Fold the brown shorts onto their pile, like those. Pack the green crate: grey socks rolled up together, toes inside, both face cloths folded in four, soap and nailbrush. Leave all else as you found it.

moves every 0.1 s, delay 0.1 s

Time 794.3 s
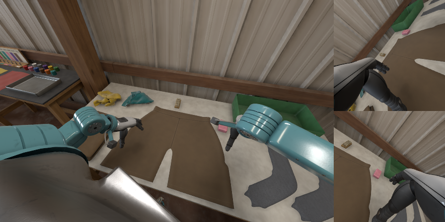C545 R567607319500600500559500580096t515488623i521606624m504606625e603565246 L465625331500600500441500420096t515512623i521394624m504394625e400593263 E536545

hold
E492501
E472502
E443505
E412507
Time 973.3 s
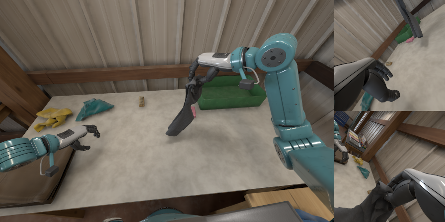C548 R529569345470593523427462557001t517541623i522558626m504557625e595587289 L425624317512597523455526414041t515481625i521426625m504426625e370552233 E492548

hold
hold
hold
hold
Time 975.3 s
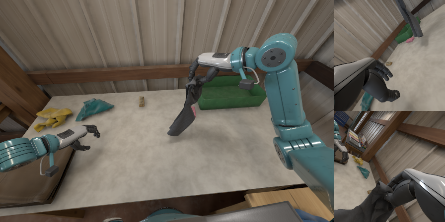C548 R529569345470593523427462557001t517541623i522558626m504557625e595587289 L425624317512597523455526414041t515481625i521426625m504426625e370552233 E492548

hold
hold
hold
hold
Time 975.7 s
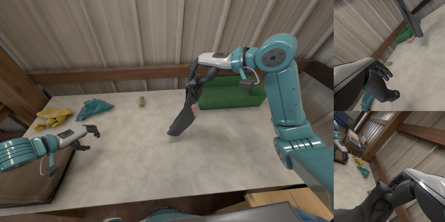C548 R529569345470593523427462557001t517541623i522558626m504557625e595587289 L425624317512597523455526414041t515481625i521426625m504426625e370552233 E492548

hold
hold
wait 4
R497500499500498500500
R494500497500496500500
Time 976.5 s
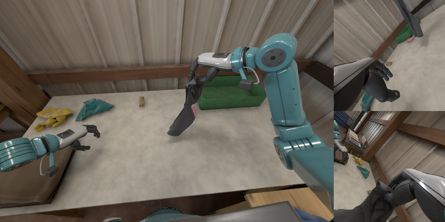C548 R529569345470593523427462557001t517541623i522558626m504557625e595587289 L425624317512597523455526414041t515481625i521426625m504426625e370552233 E492548

R488500495500493500500
R483500493500489499500
R478500491500486499500
R475500490500485499500
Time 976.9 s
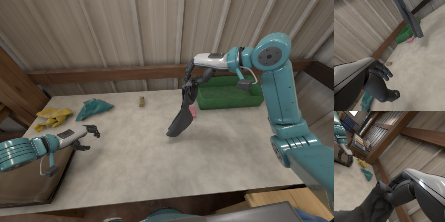C548 R523569343468593519420463548001t517541623i522558626m504557625e592586292 L425624317512597523455526414041t515481625i521426625m504426625e370552233 E492548

R473501489499484499500t503532483
R473501489499484499500
R473500490500484500500
R474500490500484500500i497475488m501488494
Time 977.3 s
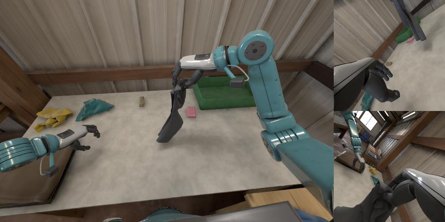C548 R512569338466593511411464529001t517542623i522558626m504557625e585585296 L425624317512597523455526414041t515481625i521426625m504426625e370552233 E492548

R474501489500484499500
R473502488500484499500
R473502488500484500500
R473503488500484500500
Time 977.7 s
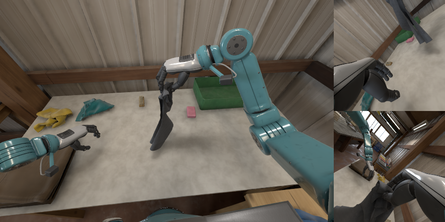C548 R501570333466594503406465507001t518542623i523558626m503557625e577583300 L425624317512597523455526414041t515481625i521426625m504426625e370552233 E492548

R474505487500484500500
R474507486500484500500
R473508485500484500500
R473508485500484500500e483492506
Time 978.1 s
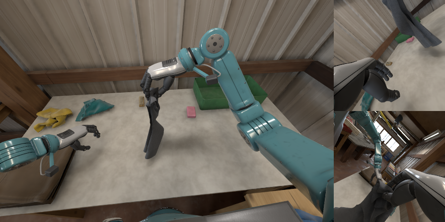C548 R490572327466594495407466486001t518541623i523558626m503556625e568582302 L425624317512597523455526414041t515481625i521426625m504426625e370552233 E492548

R476508486500485500500e490488508
R480506489500488500500e493488508
R486504492500491500500e495491505
R491503495500494500500e497493503
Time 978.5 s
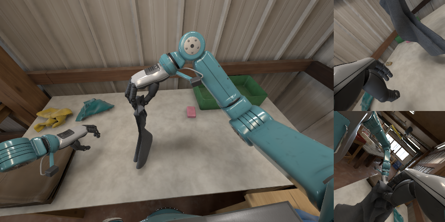C548 R480575321468594488412466468001t519541623i523558626m503556625e564577305 L425624317512597523455526414041t515481625i521426625m504426625e370552233 E492548

hold
hold
hold
hold
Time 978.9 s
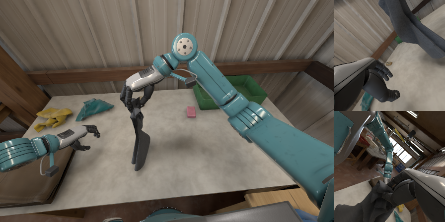C548 R478576321468594487413466464001t519541623i523558626m503556625e564576306 L425625317512597523455526414041t515481625i521426625m504426625e370552233 E492548

hold
hold
R502502500
R505505500
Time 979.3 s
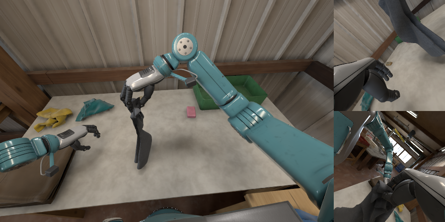C548 R479576321468594487413466465001t519541623i523558626m503556625e564577305 L425625317512597523455526414041t515481625i521426625m504426625e370552233 E492548

R510510500500500499500
R515514500501500498500
R519518500501500498500
R522520500501500498500
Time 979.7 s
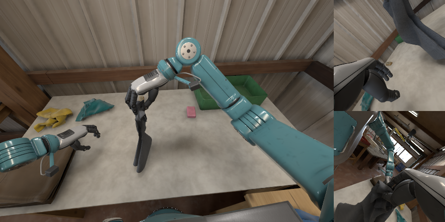C548 R483581321470595488412468465001t519541623i523558626m503556625e569580303 L425625317512597523455526414041t515481625i521426625m504426625e370552233 E492548

R523521500501500497500
R523522500
R522522500500499497500
R522521501501500497500
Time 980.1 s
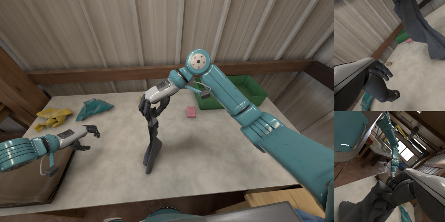C548 R493590321473596489411471465001t519541623i523558626m503556625e577584299 L425625317512597523455526414041t515481625i521426625m504426625e370552233 E492548

R522521501501500497500
R523521500501501497500
R523521500501501497500
R522522500501501497500
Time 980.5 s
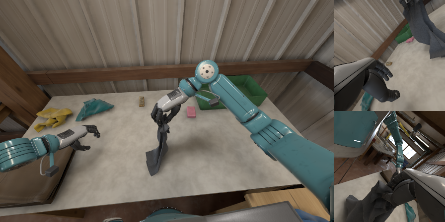C548 R503599321477597491410475465001t519541623i523558626m503556625e585587295 L425625317512597523455526414041t515481625i521426625m504426625e370552233 E492548

R522522500501502497500
R522521501501502498500
R522521501501502498500
R522522500500502497500
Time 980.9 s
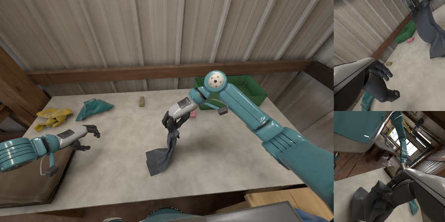C548 R512608321480598493408478467001t519541623i523558626m503556625e592589289 L425625317512597523455526414041t515481625i521426625m504426625e370552233 E492548

R523522500501502497500
R523522501501502497500
R523521501501502497500
R522521500501502497500
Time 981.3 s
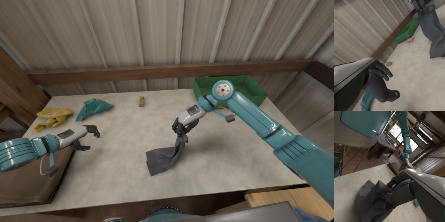C548 R522617322483598494406482470001t519541623i523558626m503556625e599590284 L425625317512597523455526414041t515481625i521426625m504426625e370552233 E492548

R522521500501502497500
R523521500501502497500
R523521501501503497500
R523520501501503497500t502533482
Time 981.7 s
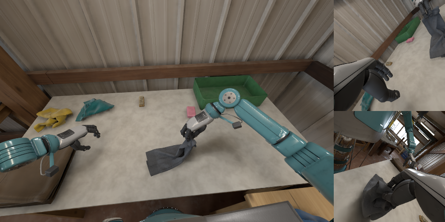C548 R531626322487599496405486473001t519541623i523558626m503556625e604590278 L425625317512597523455526414041t515481625i521426625m504426625e370552233 E492548

R524520501501503497500
R524520500501502497500
R524520500500502496500
R524519501500503496500
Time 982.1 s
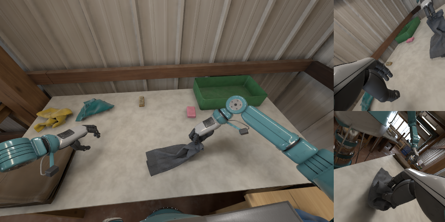C548 R540633322490600498403490476001t519541623i523558626m503556625e608590275 L425625317512597523455526414041t515481625i521426625m504426625e370552233 E492548

R524519501501503497500
R524519500501502497500
R524520500501502497500
R523520501501503496500
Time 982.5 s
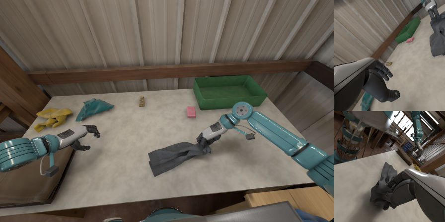C548 R552643322495600499402495480001t519541623i523558626m503556625e612589270 L425625317512597523455526414041t515481625i521426625m504426625e370552233 E492548

R522518501501503496500
R519515500
R513510500500501499500
R508506500500501499500
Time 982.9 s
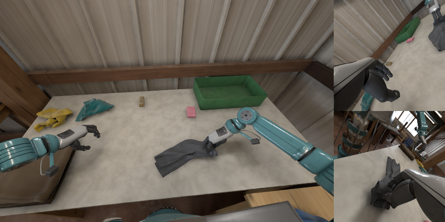C548 R561650322499600500401499484001t518541623i523558626m503556625e614589268 L425625317512597523455526414041t515481625i521426625m504426625e370552233 E492548

R504503500
hold
hold
hold
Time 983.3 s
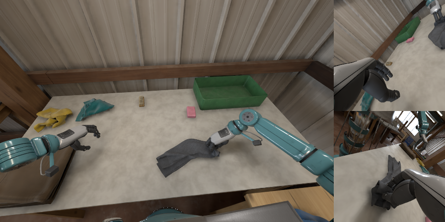C548 R562651322500600500401500484001t518541623i523558626m503556625e614589267 L425625317512597523455526414041t515481625i521426625m504426625e370552233 E492548

hold
R499500500500500498500
R498499500500501497500
R496499500501501494500
R494499500502501491500
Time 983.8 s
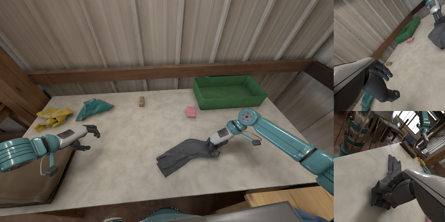C548 R561651322504600500401504485001t518541623i523558626m503556625e614588268 L425625317512597523455526414041t515481625i521426625m504426625e370552233 E492548

R492499501502500489500
R491499501501500488500
R491499500501501487500
R491499500502501487500
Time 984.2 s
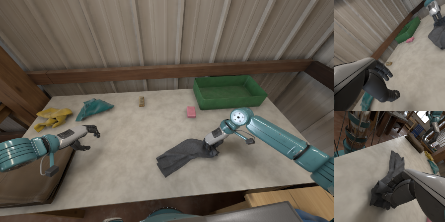C548 R559650323521598502403521486001t518541623i523558626m503555625e612589271 L425625317512597523455526414041t515481625i521426625m504426625e370552233 E492548

R491499500502501487500t502534482
R491500500502501487500
R491500501502501487500
R491502501501501487500i496475488m501489494
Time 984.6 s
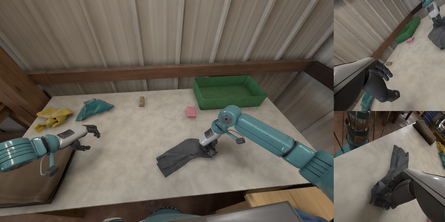C548 R556650323539592505409540489001t518540624i523558626m503555625e607590276 L425625317512597523455526414041t515481625i521426625m504426625e370552233 E492548

R492503500501500486500
R492504500502500486500
R491504500502500487500m502489495
R491504500501501487500t502535481
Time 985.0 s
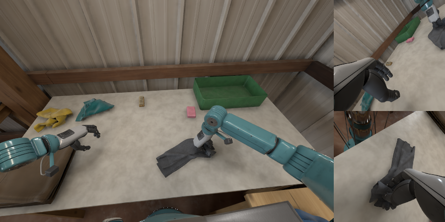C548 R553651323557582506418557490001t518540624i523557626m503555624e599593280 L425625317512597523455526414041t515481625i521426625m504426625e370552233 E492548

R491504501501501487500
R492505501502500487500
R492505501502500487500
R492505500501500487500
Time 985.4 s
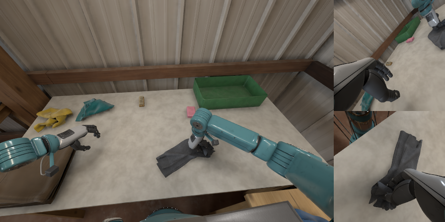C548 R550653324571570508430571493001t518540624i523557626m505555624e590595285 L425625317512597523455526414041t515481625i521426625m504426625e370552233 E492548

R492504500501500488500
R493504500501500490500
R496503500501500493500
R498502500501500495500
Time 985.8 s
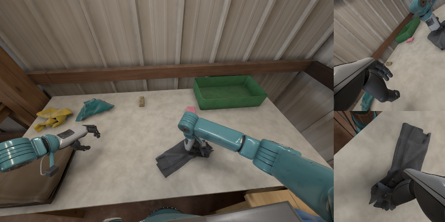C548 R548654324581559508442581494001t518539624i523557625m505554624e582596287 L425625317512597523455526414041t515481625i521426625m504426625e370552233 E492548

hold
hold
R500502500
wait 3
R501500500t502533483i497478490m500491496
R502498500t499520492i497487495m500496498
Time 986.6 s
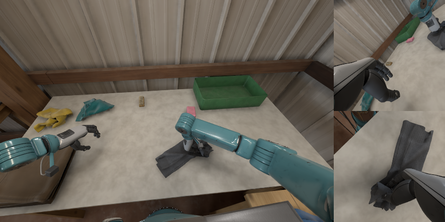C548 R548654324582557509443582495001t518539624i523556625m505554624e581596288 L425625317512597523455526414041t515481625i521426625m504426625e370552233 E492548

R502497500t498500499i499500499m499505500
R503497500t497497500i501501500m500504501
R503497500t497491500i501507500m500509501
R502497500t498495500i500503500m500504501
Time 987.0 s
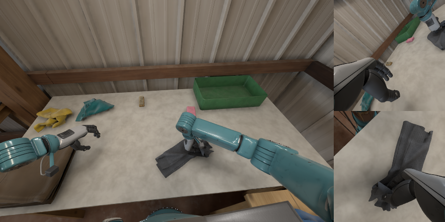C548 R548652324582557509443582494008t516536625i521559626m504558625e582595288 L425625317512597523455526414041t515481625i521426625m504426625e370552233 E492548

R502497500t499491499i500507499m500509500
R502497500t500498500i500501500m500505500
R502498500t500494500i500506500m500511500
R501498500m500510500
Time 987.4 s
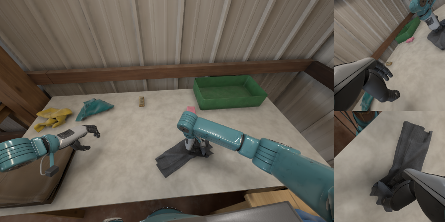C548 R549651324582557509443582494022t515528624i521565625m504566625e583595288 L425625317512597523455526414041t515481625i521426625m504426625e370552233 E492548

R499498500i500504500m500509500
R497498500
R495498499
R494497499m500503501
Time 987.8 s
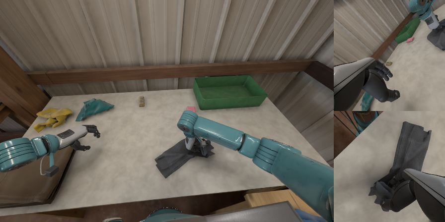C548 R549650324582557509443582494031t515525624i521569625m504573625e582595288 L425625317512597523455526414041t515481625i521426625m504426625e370552233 E492548

R493496499m500501501
R492495500t501496500i500504500m500503500
R493494500499500501500t501495500i500505500
R495494499499500503500m500501500
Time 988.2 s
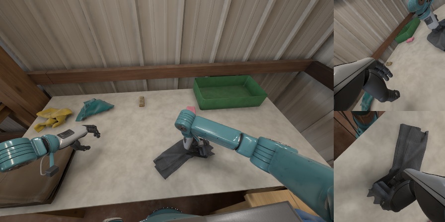C548 R546648324582557508443582494036t515523624i521571625m504576625e580595289 L425625317512597523455526414041t515481625i521426625m504426625e370552233 E492548

R493491499499500505500i500502500m500498500
R492488499499500508500t500497500i500503500m500500501
R494487500499500513500t500492500i500508500m500506500
R498488500498500516500
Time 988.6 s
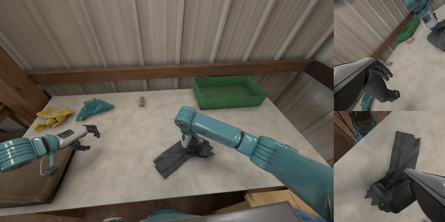C548 R543644323576565508436576493042t515519624i521575625m504576626e583594288 L425625317512597523455526414041t515481625i521426625m504426625e370552233 E492548

R501490500498500517500
R503491500498500518500
R504491500498500518500
R504492500498500518500
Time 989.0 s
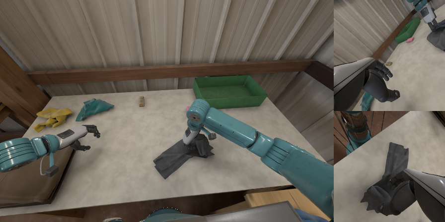C548 R542641323557582506418557491054t515512624i521582625m504582625e593593284 L425625317512597523455526414041t515481625i521426625m504426625e370552233 E492548

R505493501498500518500
R506495501498500518500t500498500i500502500m500502500
R508497501498500517500t500497500i500503500m500503500
R510499501498500517500
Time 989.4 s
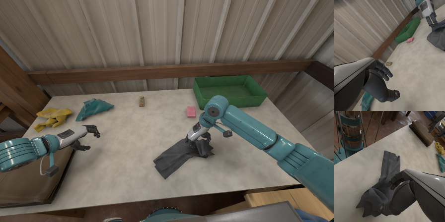C548 R544638323533594503406534490056t515511624i521583625m504583625e602592278 L425625317512597523455526414041t515481625i521426625m504426625e370552233 E492548

R512501501498500518500m500501500
R513502501497501518500
R513503501497501518500
R513503501498500517500
